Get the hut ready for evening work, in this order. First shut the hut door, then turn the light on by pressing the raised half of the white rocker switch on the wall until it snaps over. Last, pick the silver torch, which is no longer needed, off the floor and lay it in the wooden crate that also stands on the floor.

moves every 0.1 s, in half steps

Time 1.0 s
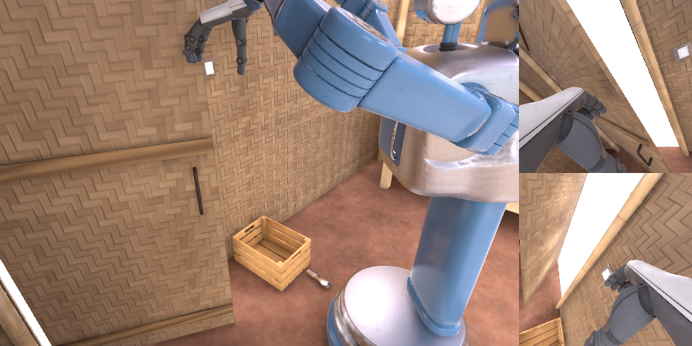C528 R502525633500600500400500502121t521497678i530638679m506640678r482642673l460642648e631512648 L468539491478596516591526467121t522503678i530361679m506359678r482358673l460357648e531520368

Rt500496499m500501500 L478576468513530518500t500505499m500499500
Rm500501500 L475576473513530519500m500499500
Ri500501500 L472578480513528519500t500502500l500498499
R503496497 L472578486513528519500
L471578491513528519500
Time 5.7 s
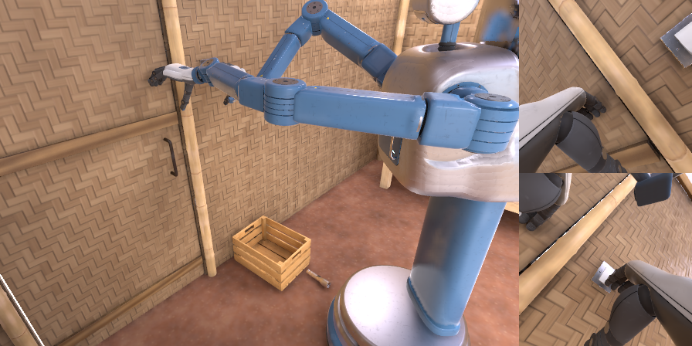C528 R452584625448550569470414540128t521492677i530641678m506641678r482642673l460641649e565513627 L403581583443576531567564464129t522509677i530359678m506359678r482358673l461359649e517558457

hold
L502496500
L499496502
L497496505
L497498505
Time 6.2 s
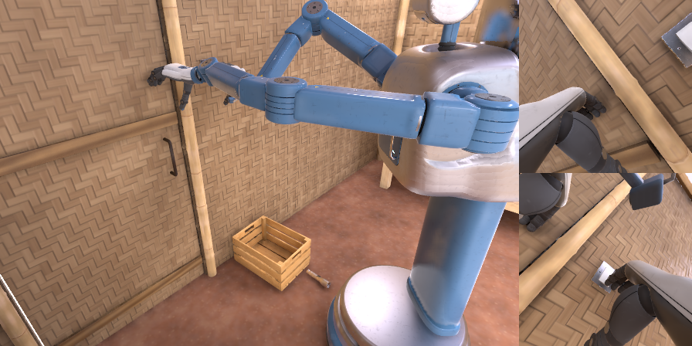C528 R452584625448550569470413540128t521492677i530641678m506641678r482642673l460641649e565513627 L401581585443577531567564463128t522509677i530359678m506359678r482358673l461359649e518558460

L497498505
L495498505
L495496505
L505498495
L508502492i501493498
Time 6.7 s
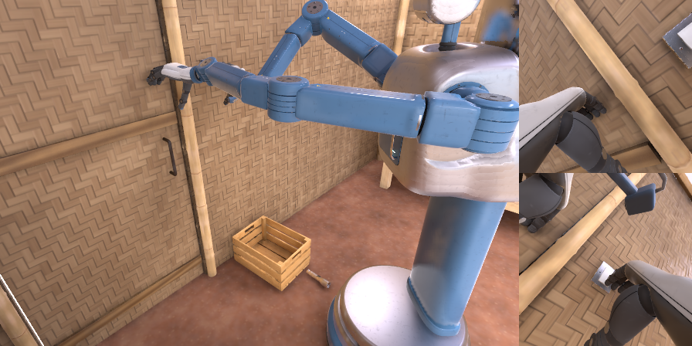C528 R452585625448550569470414540128t521492677i530641678m506641678r482642673l460641649e565513627 L400581585443576531567565464128t522509677i530360678m506359678r482358673l461359649e520558463

hold
R503496497 L506498499
Li501498500
hold
L509498494i501497500
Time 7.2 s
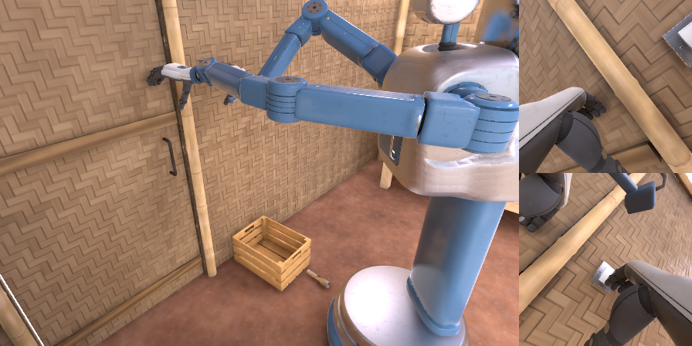C528 R452585625448550569470413540128t521492677i530641678m506641678r482642673l460641649e565513627 L400581585443576531567565464128t522509677i529360678m506359678r482358673l461359649e519558462

L526500479
L543500458
L556498443i500501500
R503494495 L567496438i500502500
L572498439
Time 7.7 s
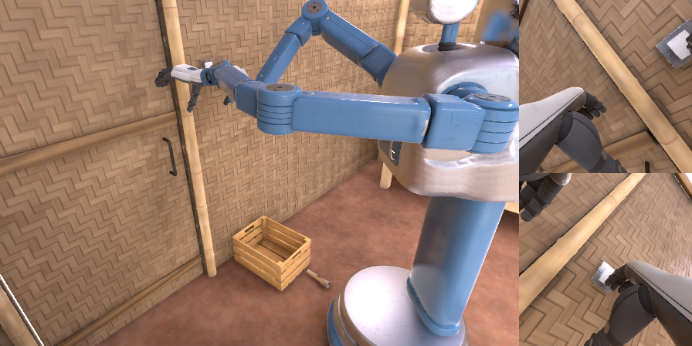C528 R452584625448550569470413540128t521492677i530641678m506641678r482642673l460641649e565513627 L414580574442575531566566465129t522509677i530359678m506359678r482358673l461359649e513558441

L572500443
L561502456
L546500468
L526500481
L512498491
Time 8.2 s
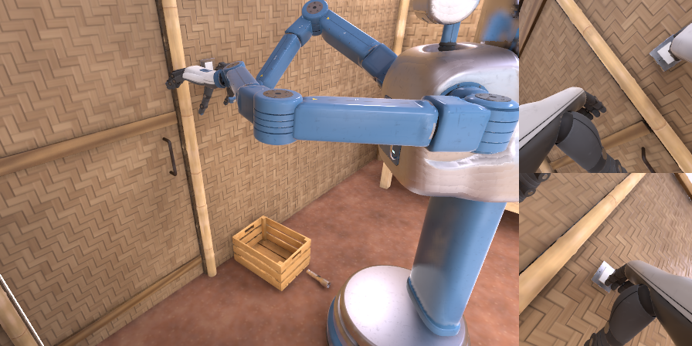C528 R452585625448550569470414540128t521492677i530641678m506641678r482642673l460641649e565514627 L426581565443576531567565464129t522509677i530359678m506359678r482358673l461359649e510558425

L503498495
hold
hold
R501494498
R498494500
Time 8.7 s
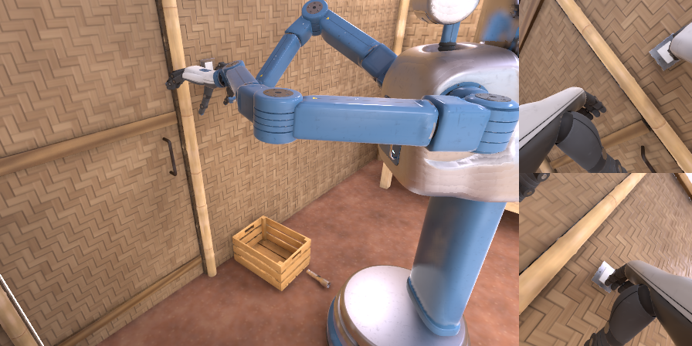C528 R451584625448550569470413540128t521492677i530641678m506641678r482642673l460641649e565513627 L426581565443576531567564464129t522509677i530359678m506359678r482358673l461359649e510557425

R495494503
R495494503
R495494505
R495494505
R495496505
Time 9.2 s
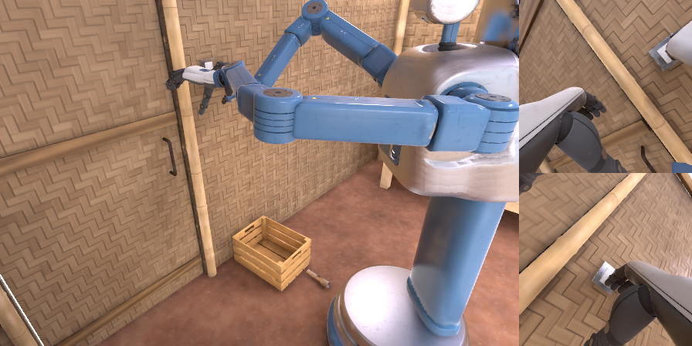C528 R449584627448550569470414540128t521492677i530641678m506641678r482642673l460641649e565514627 L426581565443576531567564463129t522509677i530359678m506359678r482358673l461359649e510557425

R495496505
R494498508
R492500510
R492500510
R493500512i501504499 L501498498
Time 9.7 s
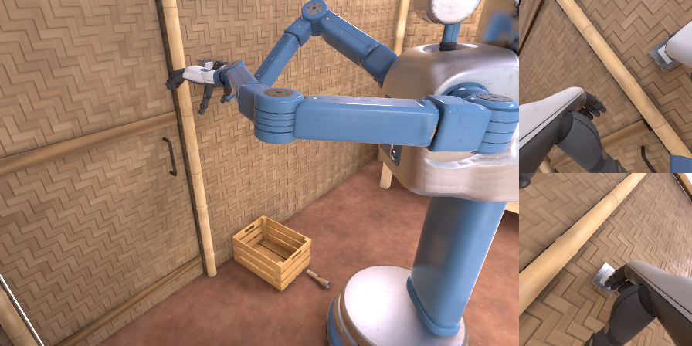C528 R448583628447548570471413539126t521492677i529637679m506641678r482642673l460641649e565514627 L426581564443576531567565464129t522509677i530359678m506359678r482358673l461359649e510557425

R489502515
R488502517i502507499
R502502500498500499500i503509498
Ri503512498
Ri502510498
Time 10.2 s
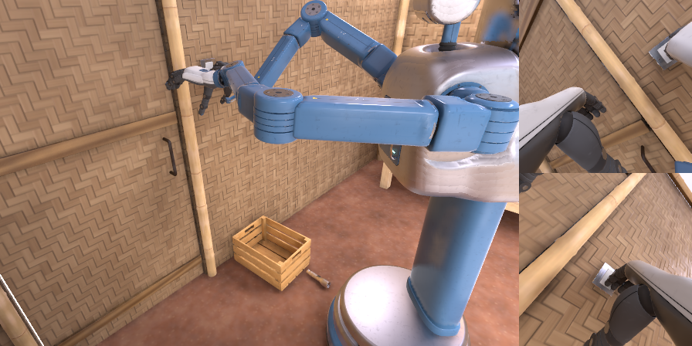C528 R448583628446547570472412538127t521492677i530640678m506641678r482642673l460641649e564515627 L425581565443577531567564463129t522509677i530359678m506359678r482358673l461359649e510557426

R501496504497502495500 L505494495
Ri502508498
hold
R502500501495502495500t500502500i500503499m500498500r500498500l500501500 L502498500
R513506493492502494500t500506500i500498499m500494500r500494500l500498501
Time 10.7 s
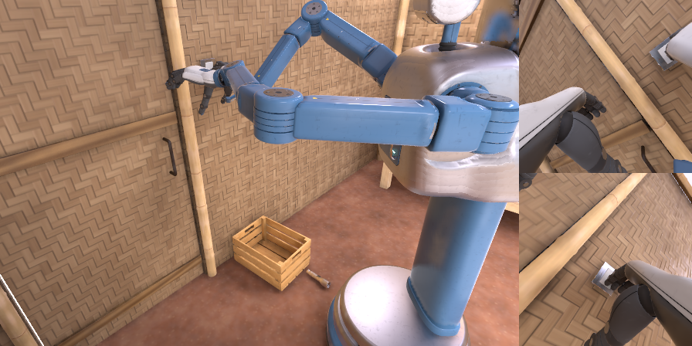C528 R448584628448549570471413539126t521493677i531642678m506640678r482641673l460642649e565515627 L426581565443576531567564464129t522509677i530359678m506359678r482358673l461359649e510557425

R530516487494500493500t500509500i499492500m500491500r500491500l501495502
R549530488497492488500t500510500i499488500m500489500r500490500l501493503
R564542499498484484500t500510500i500489500m500489500r500490500l500494503e548506538
R574554508498478482500t500510500i500489500m500489500r500489500l499495502e565512548
R580566513498476482500t500511500i500490500m500490500r500489500l499493502e573522552
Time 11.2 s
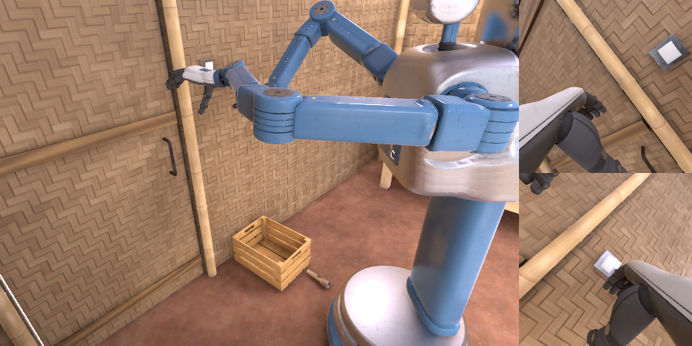C528 R463596628447557562455418536093t522509677i530624678m506623678r482624673l461630654e576516636 L426581565443576531567565464129t522509677i530359678m506359678r482358673l461359649e510557425

R578572514500478482500t500510500i500489500m500490500r500489500l500491501e570528549
R573574513500478482500t500510500i500489500m500489500r500490500l500490500e566528543
R571576511500480482500t500509500i500495500m500495500r500495500l500490500e563524538
R572576509498480484500t500502500i500495500m500495500r500495500l500496500e557520529
R571578505498480484500t500502500i500496500m500497500l500496500e549514523
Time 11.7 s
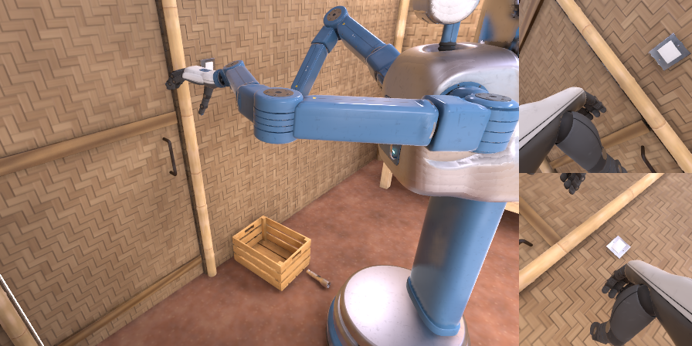C528 R483618631445566551436427525070t522521677i530612678m506612678r482612673l461616655e595522647 L426581565443576531567564464129t522509677i530359678m506359678r482358673l461359649e510557425

R569578504500480482500t500500499i500499500m500499500e534506512
R566580502500480482500t500510499i500496500m500498500e520502505
R564580501500480482500t500501500i500499500m500499500e511504503 L501498496
R562580499500482484500i500500499m499500500e503510505
R561582495500482484500t500497500i500501500m499500500e498516507
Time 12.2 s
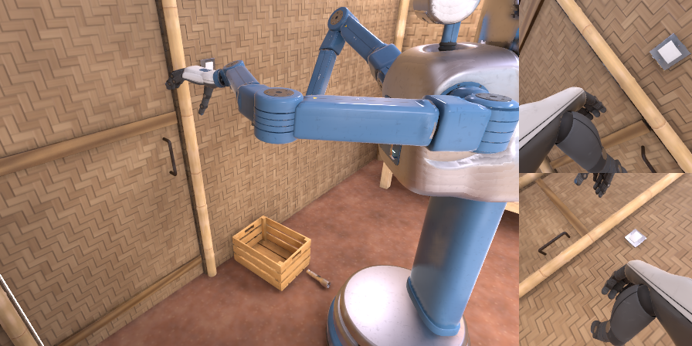C528 R500641631447574541422438511065t521524677i530609678m505610678r482611673l461613655e602523649 L426581565443576531567564464129t522509677i530359678m506359678r482358673l461359649e510557425

R562584493500482482500t500499500m500501500e496522507
R560584491500482484500m501500500e494528510
R557584488498482484500e497536511
R556586486498482484500e499544515
R554584485500482484500e499548515
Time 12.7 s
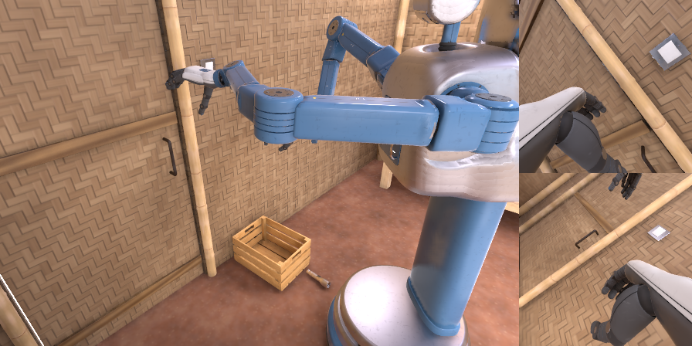C528 R516666628452581533413451496065t521523676i530610678m506610678r482611673l461613655e601531652 L426581565443576531567564464129t522509677i530359678m506359678r482358673l461359649e510557425

R553586483500484484500e502554516
R551586479501484485500e513562519 L504498499
R550586477501482485500e521568519
R548586478501482485500e525568519
R548586476499484486500e531574517
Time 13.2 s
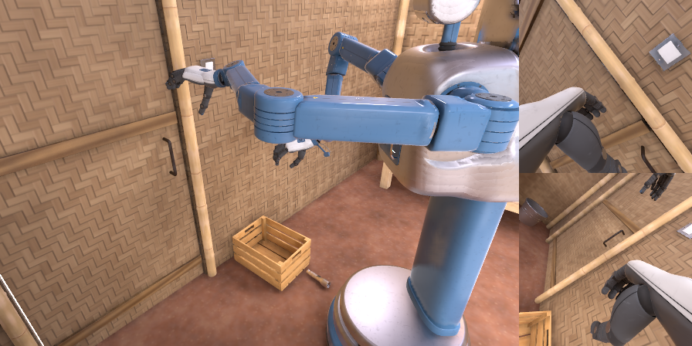C528 R528689622458587528409462482065t521523676i530610678m506610678r482611673l461613655e605548657 L426581565443576531567564464129t522509677i530359678m506359678r482358673l461359649e510557425

R545586473499486486500e550582519
R543584473499486488500e568588518
R539576474500486490500
R537570476500486490500
R533570475500486490500e606596496
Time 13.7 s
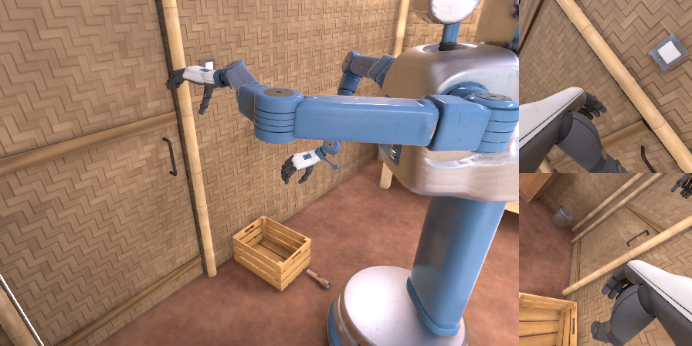C528 R541714615466591524409475468065t521523676i530610678m506610678r482611673l461613655e624571661 L426581565443576531567564464129t522509677i530359678m506359678r482358673l461359649e510557425

R532574471500488490500e604602489
R531578466498488490500e586602481
R535584465498486490500e574600474
R534586463500486490500e560596469
R535588465500486490500e543590467
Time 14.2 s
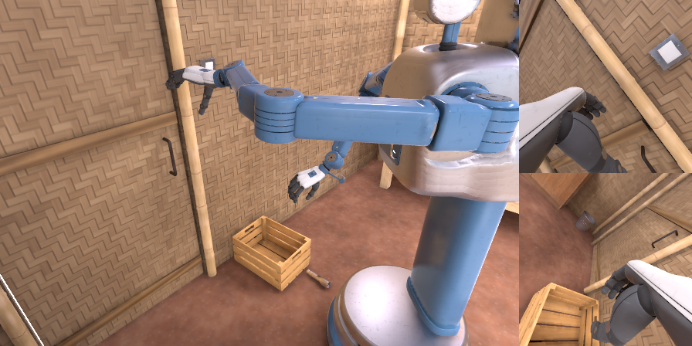C528 R551738606473594521411485456065t521523676i530610678m506610678r482611673l461613655e646598655 L426581565443576531567564464129t522509677i530359678m506359678r482358673l461359649e510557425

R532588463498486490500e527582467
R535590465500486490500
R535590465500486490500
R535590467500486490500
R536588469500488490500
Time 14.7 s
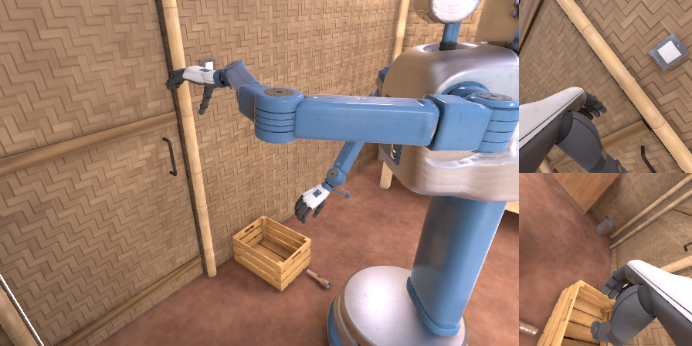C528 R560765598480596518417493444065t521523676i530610678m506610678r482611673l461613655e651619646 L426581565443576531567564464129t522509677i530359678m506359678r482358673l461359649e510557425

R534588469500488490500
R534588471500488490500
R533582475500488490500
R528566481500490492500
R519546487501494494500
